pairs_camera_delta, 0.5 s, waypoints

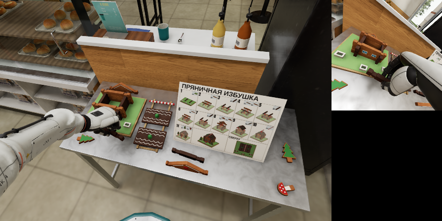R -264 93 873, 8 59 80, 53 -71 47, 11, tips 21 49 176, 33 82 178, 9 83 177, -14 58 82, -30 58 74. Base. Camera 837, -9 -60 -80

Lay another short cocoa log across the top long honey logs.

position x=+4 y=-63 z=-1 rotation rx=+1.4 ry=+13.2 rz=+17.2 grip=-11 thumb thumb_x=+2 thumb_y=+11 thumb_z=-3 index index_x=-1 index_y=-6 index_z=-2 middle middle_x=+0 middle_y=-4 middle_z=-2 ring ring_x=-1 ring_y=+3 ring_z=-3 little little_x=+0 little_y=+1 little_z=-2 | base forward=+0 left=+0 turn_left=+0.0
